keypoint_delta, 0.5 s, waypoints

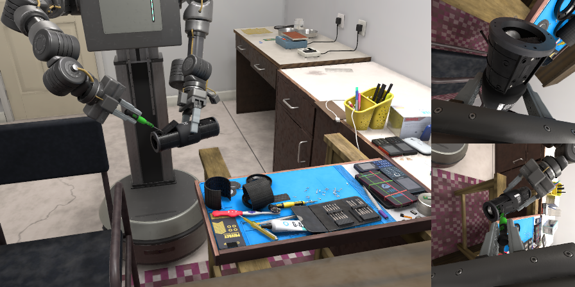R -232 399 954, 63 67 41, 57 -75 35, 16. L -94 493 1044, -12 74 -66, 45 -55 -70, 69. Camera 611, -1 46 89, 100 3 0

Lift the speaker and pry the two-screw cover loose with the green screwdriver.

R512489508497500498481525488 L500498501490509513507488485
